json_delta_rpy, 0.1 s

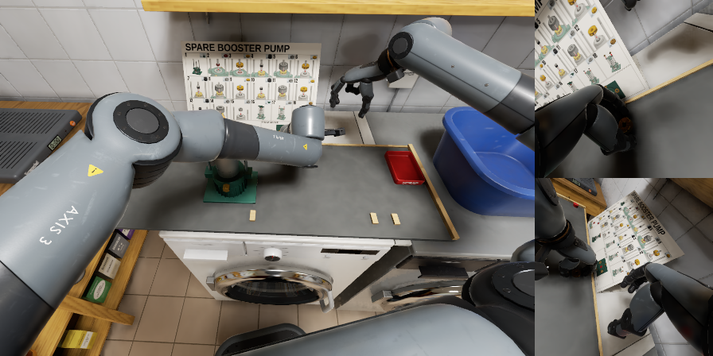R 623 -356 165, 0 -1 -100, 81 58 -1, 67, tips 16 5 124, 27 88 125, 6 89 125, -13 41 67. L 611 -207 28, 0 0 -100, -100 0 0, 39, tips 17 -19 123, 26 -75 124, 6 -75 124, -13 -40 67. Base. Head -12 52. Camera 124 -16 546, 61 -13 -78, -21 -98 0

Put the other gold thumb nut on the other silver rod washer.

{"right": {"grip": 0.71}, "left": {"position": {"x": -0.1, "y": 0.0, "z": -0.5}}}
